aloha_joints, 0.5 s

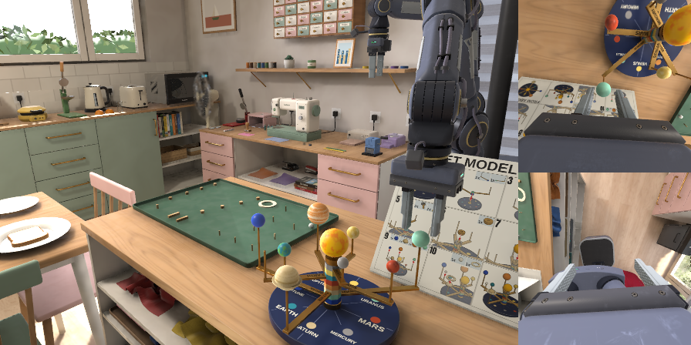R joints -19 6 15 91 -18 94 34, 353 -131 1247, 0 0 -100, 0 -100 0, 110. L joints 52 13 -40 95 10 55 -16, 92 626 1014, 0 0 -100, 97 -22 0, 40. Torso joints 577. Base. Camera 37 1325 1317, 47 -84 -29, -88 -48 -3
[0.903, 0.223, -0.691, 1.663, 0.169, 0.956, -0.285, 0.37, -0.328, 0.108, 0.255, 1.587, -0.317, 1.647, 0.592, 1.00, 0.577, 0.000, 0.000, 0.000]

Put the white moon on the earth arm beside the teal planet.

[0.615, 0.132, -0.668, 1.752, -0.046, 0.905, 0.397, 0.27, -0.328, 0.108, 0.255, 1.587, -0.317, 1.647, 0.592, 1.00, 0.577, 0.000, 0.000, 0.000]
